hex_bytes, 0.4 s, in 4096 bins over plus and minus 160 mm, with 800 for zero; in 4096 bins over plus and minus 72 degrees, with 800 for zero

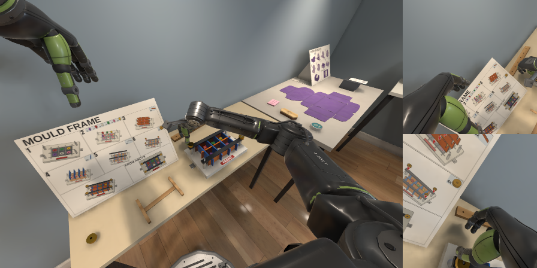R -72 458 470, 0 100 -1, -45 1 89, 38, tips 22 20 125, 24 74 125, 6 73 125, -10 41 66, -22 39 59. L -244 127 282, 0 100 0, 29 0 -96, 96, tips 15 12 123, 21 -106 124, 4 -106 125, -13 -107 122, -28 -104 102. Base. Camera 551, 0 68 74, 100 0 0

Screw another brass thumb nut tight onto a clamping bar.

73A758809800800800A147C47FF7FA8008008008008008008008008008008008008087FC800800800800000800800800800800800800800800800800800800800800800800800
